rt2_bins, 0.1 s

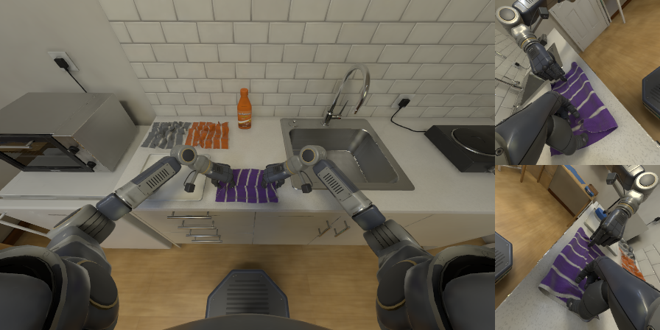R 474 -100 931, 10 0 -99, 1 100 0, 19, tips 15 23 125, 15 71 126, 6 44 73, -10 39 64, -21 39 57. L 476 95 930, 10 0 -100, 0 100 0, 19, tips 15 -23 124, 15 -71 125, 6 -42 73, -10 -40 65, -22 -39 57. Base. Head 0 52. Camera 110 0 1541, 62 0 -78, 0 -100 0

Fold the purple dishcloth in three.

0 128 127 128 128 128 128 204 128 128 128 128 128 128 128 128 128 128 128 128 128 129 128 128 130 128 128 128 128 206 128 128 128 128 128 128 128 127 128 128 128 128 128 128 128 128 128 128 128 128
